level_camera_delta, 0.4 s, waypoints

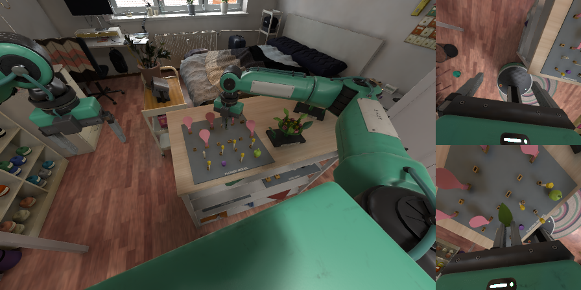R 43 442 488, -3 100 -3, 90 1 -44, 10. L -328 307 264, 0 100 0, 93 0 36, 110. Base. Camera 1450, 1 76 65, 100 -1 0

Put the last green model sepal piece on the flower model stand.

R620499519500568499497 L500500500 B500500500
